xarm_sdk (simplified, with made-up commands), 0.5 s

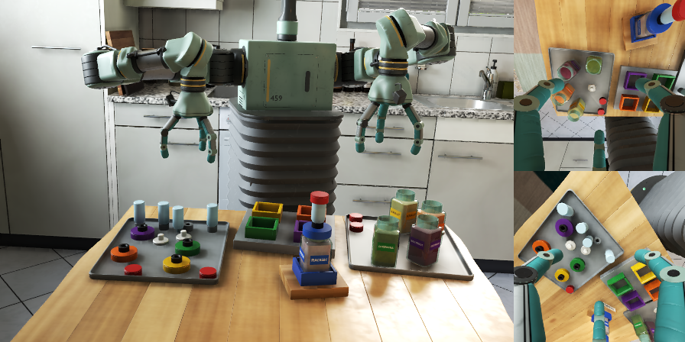R 369 -309 214, 0 0 -100, -10 100 0, 115, tips 0 -67 147, 56 32 147, -56 32 147. L 565 97 279, 0 0 -100, 29 -96 0, 115, tips 0 66 147, 56 -33 147, -56 -33 147. Base. Camera 1587 -380 525, -94 18 -28, 18 98 4
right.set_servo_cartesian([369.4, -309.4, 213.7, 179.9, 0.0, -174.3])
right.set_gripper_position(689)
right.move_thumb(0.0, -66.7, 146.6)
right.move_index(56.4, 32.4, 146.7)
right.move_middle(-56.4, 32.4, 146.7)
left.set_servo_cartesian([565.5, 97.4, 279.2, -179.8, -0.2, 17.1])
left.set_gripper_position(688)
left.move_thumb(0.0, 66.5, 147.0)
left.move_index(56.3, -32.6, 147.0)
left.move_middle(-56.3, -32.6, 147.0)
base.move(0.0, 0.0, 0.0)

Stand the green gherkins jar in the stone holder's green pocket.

right.set_servo_cartesian([430.6, -384.1, 111.5, 179.9, -0.1, -157.1])
right.set_gripper_position(477)
right.move_thumb(0.0, -53.2, 146.7)
right.move_index(37.5, 21.4, 146.8)
right.move_middle(-37.5, 21.4, 146.8)
left.set_servo_cartesian([592.6, 111.3, 153.7, -180.1, -0.1, 68.6])
left.set_gripper_position(479)
left.move_thumb(0.0, 53.6, 147.0)
left.move_index(37.8, -21.6, 146.9)
left.move_middle(-37.8, -21.6, 146.9)
base.move(0.1, 0.0, 0.0)
